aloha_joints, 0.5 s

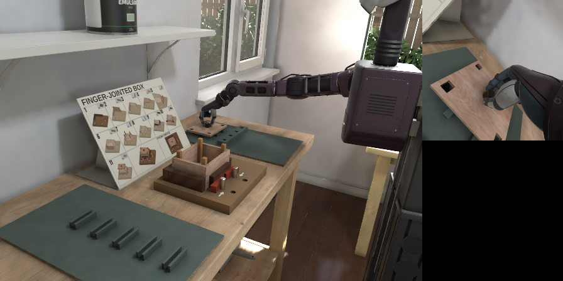R joints 66 40 -66 51 67 -45 6, 672 -317 46, 5 0 -100, 100 6 5, 15, tips 13 24 105, 21 51 106, 6 52 106, -8 34 55, -18 33 50. Torso joints 714. Base. Camera 173 1071 549, 30 -88 -37, -94 -34 5
[1.152, 0.704, -1.147, 0.889, 1.172, -0.784, 0.101, 0.18, 0.013, 0.024, 0.105, 0.021, 0.051, 0.106, 0.006, 0.052, 0.106, -0.008, 0.034, 0.055, -0.018, 0.033, 0.050, 0.714, 0.000, 0.000, 0.000]

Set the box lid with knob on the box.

[1.172, 0.720, -1.144, 0.921, 1.167, -0.817, 0.116, 0.00, 0.015, 0.042, 0.100, 0.019, 0.043, 0.104, 0.005, 0.044, 0.102, -0.008, 0.034, 0.051, -0.017, 0.033, 0.047, 0.714, 0.000, 0.000, 0.000]
